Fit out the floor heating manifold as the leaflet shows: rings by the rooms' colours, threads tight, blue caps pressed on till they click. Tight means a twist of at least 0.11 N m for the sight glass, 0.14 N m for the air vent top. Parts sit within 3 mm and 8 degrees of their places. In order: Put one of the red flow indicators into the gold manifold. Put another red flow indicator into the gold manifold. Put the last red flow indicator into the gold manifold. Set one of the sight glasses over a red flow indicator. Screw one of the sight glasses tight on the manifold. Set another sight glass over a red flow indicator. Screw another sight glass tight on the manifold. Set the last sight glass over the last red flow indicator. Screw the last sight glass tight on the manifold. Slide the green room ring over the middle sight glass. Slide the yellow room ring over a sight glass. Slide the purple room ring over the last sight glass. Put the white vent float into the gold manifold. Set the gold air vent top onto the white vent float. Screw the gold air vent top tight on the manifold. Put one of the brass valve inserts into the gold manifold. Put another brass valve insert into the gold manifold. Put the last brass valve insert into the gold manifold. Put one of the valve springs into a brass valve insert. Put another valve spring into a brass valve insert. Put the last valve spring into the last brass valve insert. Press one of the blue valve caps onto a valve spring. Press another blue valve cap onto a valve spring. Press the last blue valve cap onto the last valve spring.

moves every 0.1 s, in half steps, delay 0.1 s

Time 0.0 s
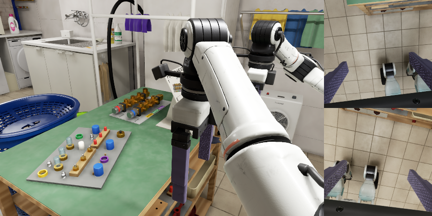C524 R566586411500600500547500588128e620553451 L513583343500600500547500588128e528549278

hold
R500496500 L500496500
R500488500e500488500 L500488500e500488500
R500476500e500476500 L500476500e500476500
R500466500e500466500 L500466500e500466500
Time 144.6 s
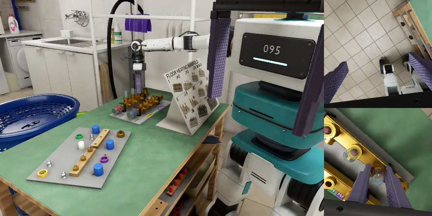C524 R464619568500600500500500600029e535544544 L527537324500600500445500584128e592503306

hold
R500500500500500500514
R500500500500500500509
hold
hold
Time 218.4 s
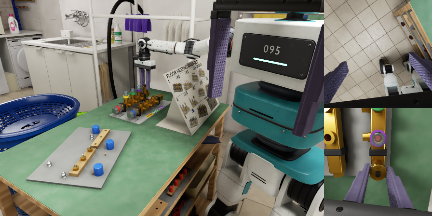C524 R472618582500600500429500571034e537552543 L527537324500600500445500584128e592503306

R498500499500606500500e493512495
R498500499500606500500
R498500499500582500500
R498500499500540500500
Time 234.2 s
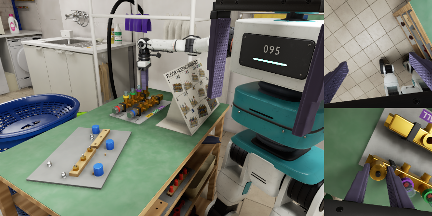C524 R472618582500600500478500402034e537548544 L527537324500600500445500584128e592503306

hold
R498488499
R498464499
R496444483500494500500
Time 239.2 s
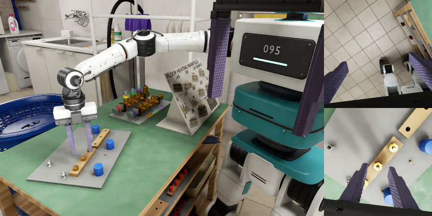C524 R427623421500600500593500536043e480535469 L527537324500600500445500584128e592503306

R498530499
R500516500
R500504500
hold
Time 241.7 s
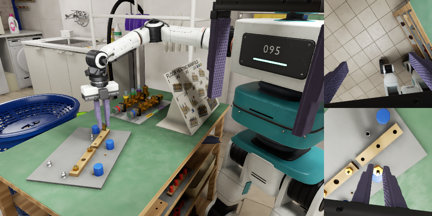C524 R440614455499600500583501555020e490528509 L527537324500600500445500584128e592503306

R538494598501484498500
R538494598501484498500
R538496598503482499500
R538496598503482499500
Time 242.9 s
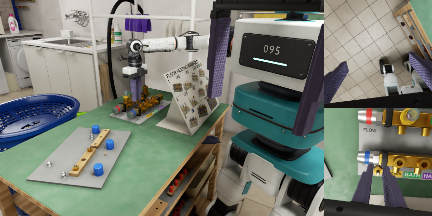C524 R466612520500600499556501583020e538544545 L527537324500600500445500584128e592503306

R515512540503494499500
R505506515
hold
hold
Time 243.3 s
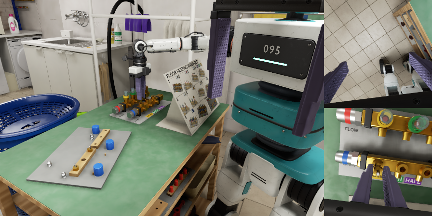C524 R470614530500600500551500586020e544544546 L527537324500600500445500584128e592503306

R500500500
hold
R500502500
R498508499
R498516499
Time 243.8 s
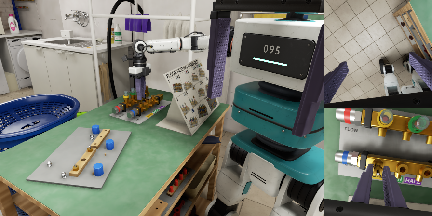C524 R470614530500600500551500586020e543544546 L527537324500600500445500584128e592503306

R498518499e503510499
R500518500e501512498
R500516500e500502500
R500514500
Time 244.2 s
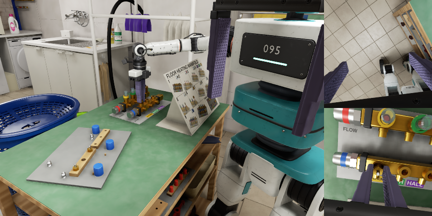C524 R470618530500600500551500586020e543546546 L527537324500600500445500584128e592503306

R500508500
hold
hold
R500504500500500500515
R500504500500500500509
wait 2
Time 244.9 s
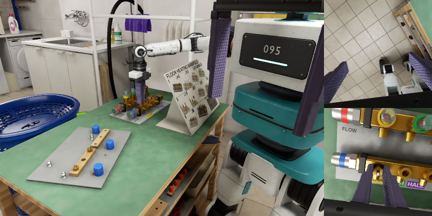C524 R470619530500600501551499586020e543545546 L527537324500600500445500584128e592503306

hold
hold
R498494499
R498476499
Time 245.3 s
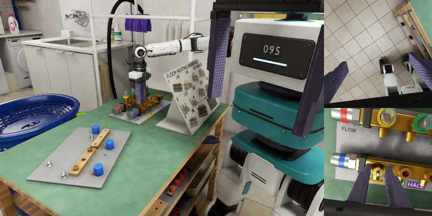C524 R470620530500600500551499586029e543545546 L527537324500600500445500584128e592503306

R498458493
R488460463499496502500
R476472429501492503500e459492491
R468486411501492503500e444492485
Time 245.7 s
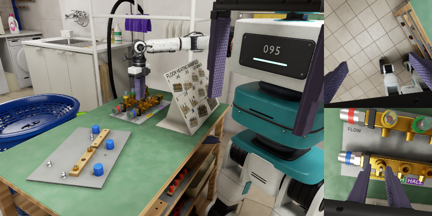C524 R469613526499600500550500587029e542544546 L527537324500600500445500584128e592503306

R463496405501492503500e438482483
R464500403501492503500e430478476
R465502401501492503500
R464502403500490504500
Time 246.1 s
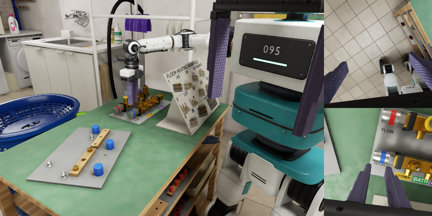C524 R461611506498600502545499590029e528541542 L527537324500600500445500584128e592503306

R466506404500490504500
R465504401500490504500
R464504403500492504500
R464504403500492504500
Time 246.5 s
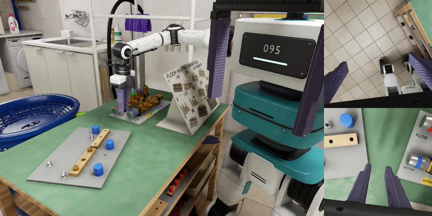C524 R453612484495600503538499593029e511533532 L527537324500600500445500584128e592503306

R464506403500490504500
R465506401499490504500
R465506401499492504500
R464506403500492506500e450484417
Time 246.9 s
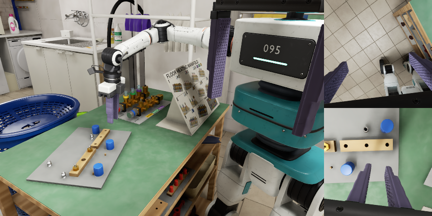C524 R445613462492600504531499595029e496529517 L527537324500600500445500584128e592503306

R464506403500490506500
R464506403500490506500
R464510403500490504500
R464510403500492504500
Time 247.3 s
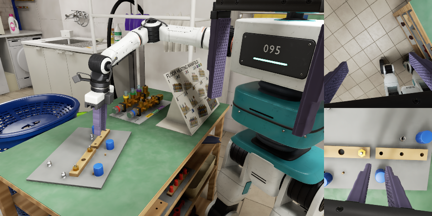C524 R436615440488599504525500597029e485526498 L527537324500600500445500584128e592503306

R464510403500492506500
R464514403500490506500
R466516408499490504500
R474518428499494504500
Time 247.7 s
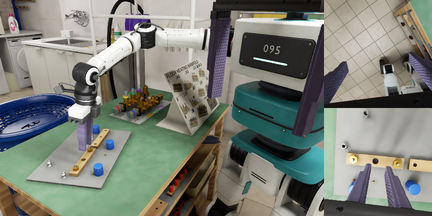C524 R428618419485599503518499598029e480530475 L527537324500600500445500584128e592503306

R480518452500496504500
R488510476
hold
R499500502
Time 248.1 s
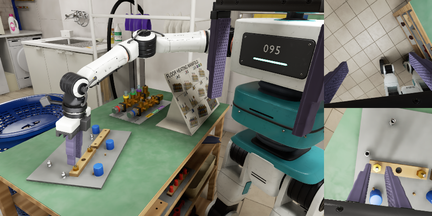C524 R424621407484599503515499599029e481534461 L527537324500600500445500584128e592503306

hold
R497504501
R497518501
R497534501
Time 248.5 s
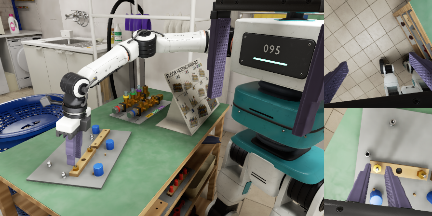C524 R424621407483598503515500599029e481534461 L527537324500600500445500584128e592503306

R497538501
R500532500
R500518500
hold
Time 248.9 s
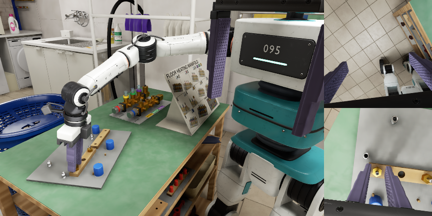C524 R423629407483599503515500599029e481538460 L527537324500600500445500584128e592503306

hold
R500500500500500500484
R500500500
hold
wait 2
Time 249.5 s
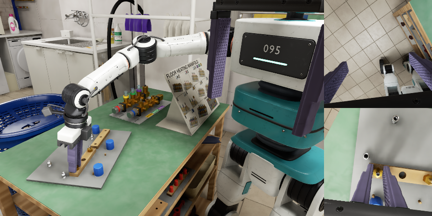C524 R423629407483598503515500599020e481539460 L527537324500600500445500584128e592503306

hold
R500496500
R500476500500500500504
R502454505
R509442523500506500500e494456538
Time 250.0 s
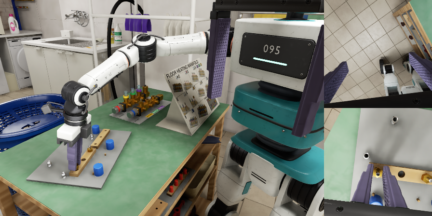C524 R423626407483598503515500599020e481538460 L527537324500600500445500584128e592503306

R518442548500514500500e496448561
R526456572499522497500
R535472588499526497500
R537480595501528498500
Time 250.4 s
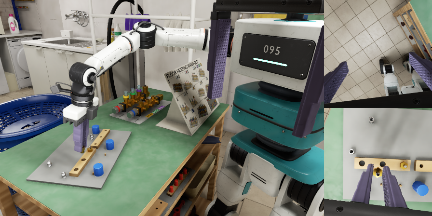C524 R428615419483598504527501596020e480528473 L527537324500600500445500584128e592503306

R538482598501530498500
R536484597501530498500
R538486598503530499500
R536486597503530499500
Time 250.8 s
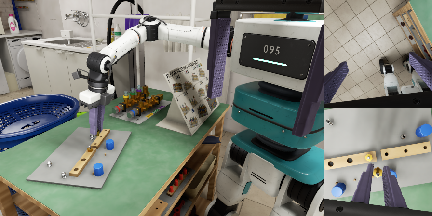C524 R437611441484598508547501588020e484524495 L527537324500600500445500584128e592503306

R536486597501530498500
R538488598501530498500
R538490598501530498500
R538490598501530498500
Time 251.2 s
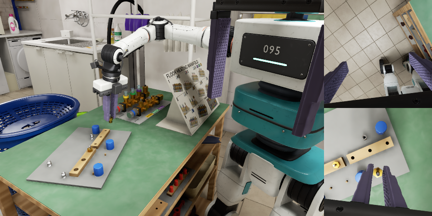C524 R445608462487598511566501575020e494526514 L527537324500600500445500584128e592503306

R536490597503528499500
R536490597503528499500
R536490597501530498500
R538492596501530498500
